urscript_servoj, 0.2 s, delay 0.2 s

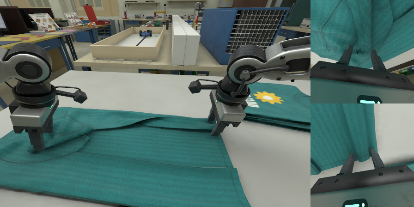R joints 124 36 -122 112 -78 67 -22, 438 -144 829, 19 0 -98, 98 0 19, 46. L joints 133 65 -128 124 99 -99 -17, 332 332 841, -9 30 -95, -94 -35 -2, 51. Torso joints 232. Base. Head 6 36. Camera 127 9 1122, 81 8 -58, 10 -100 0
servoj([2.1667, 0.6342, -2.1312, 1.9563, -1.3661, 1.1691, -0.3826]) # right
rq_move(148) # right
servoj([2.3141, 1.1329, -2.2305, 2.1642, 1.7239, -1.7351, -0.2988]) # left
rq_move(137) # left
set_torso([0.232])
set_base([0.000, 0.000, 0.0000])
set_head([0.0984, 0.6216])

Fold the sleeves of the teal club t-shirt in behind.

servoj([2.1685, 0.6327, -2.1246, 1.9464, -1.3496, 1.1816, -0.3948]) # right
servoj([2.3211, 1.1539, -2.2238, 2.1609, 1.7334, -1.7325, -0.2891]) # left
set_head([0.1009, 0.6242])
